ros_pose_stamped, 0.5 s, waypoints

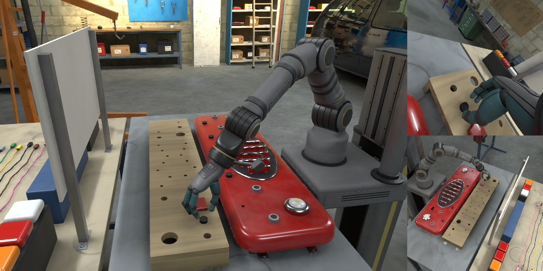R 533 296 938, -1 -1 -100, 94 33 -1, 28, tips 13 19 104, 18 59 106, 3 59 105. Base. Camera 623 846 1374, -15 -90 -41, -99 16 0
pose: {position: {x: 0.5327, y: 0.2963, z: 0.9378}, orientation: {x: -0.577, y: -0.816, z: 0.005, w: 0.001}}
gripper: {position: 0.0275}
thumb: {thumb_x: 0.0125, thumb_y: 0.0189, thumb_z: 0.1043}
index: {index_x: 0.0178, index_y: 0.0588, index_z: 0.1055}
middle: {middle_x: 0.0030, middle_y: 0.0593, middle_z: 0.1053}
base: {forward: 0.0000, left: 0.0000, turn_left: 0.000}

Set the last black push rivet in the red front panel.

pose: {position: {x: 0.5321, y: 0.2974, z: 0.9164}, orientation: {x: -0.577, y: -0.816, z: 0.002, w: 0.001}}
gripper: {position: 0.0287}
thumb: {thumb_x: 0.0127, thumb_y: 0.0181, thumb_z: 0.1047}
index: {index_x: 0.0178, index_y: 0.0589, index_z: 0.1055}
